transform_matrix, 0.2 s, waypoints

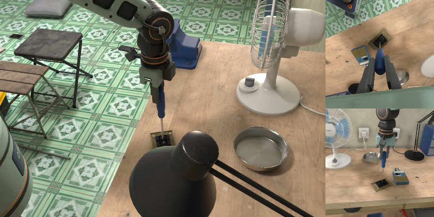R 549 -200 188, 0 0 -100, 81 59 0, 19. Camera 269 -782 775, 32 65 -69, 87 -49 -5
matrix: -0.590 0.808 -0.003 0.549 0.808 0.590 0.002 -0.200 0.003 -0.001 -1.000 0.188; gripper: 0.019

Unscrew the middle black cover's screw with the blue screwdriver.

matrix: 0.068 0.998 -0.002 0.553 0.998 -0.068 0.000 -0.198 0.000 -0.002 -1.000 0.189; gripper: 0.000
